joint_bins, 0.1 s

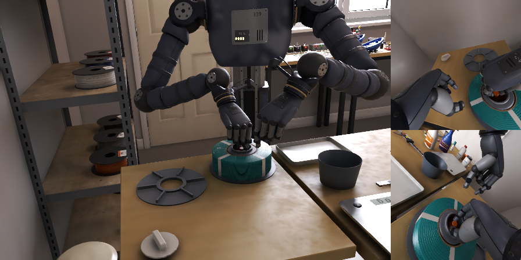R joints 22 29 -55 125 13 -78 34, 415 -32 64, 6 2 -100, 86 51 6, 4, tips 15 35 123, 16 62 124, 6 45 62, -10 43 56, -22 42 51. L joints 40 27 -45 105 56 -73 13, 503 29 128, -16 -18 -97, -73 69 0, 20, tips 15 -22 125, 15 -71 126, 6 -44 75, -10 -40 66, -21 -39 60. Torso joints 728. Base. Camera 1360 -28 502, -92 -14 -37, -12 99 -6

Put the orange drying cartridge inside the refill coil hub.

129 128 128 129 129 127 128 58 128 127 128 128 128 128 128 128 128 128 128 128 128 128 128 128 128 128 128 128 128 128 54 128 128 128 128 128 128 128 128 128 128 128 128 128 128 128 128 128 128 128
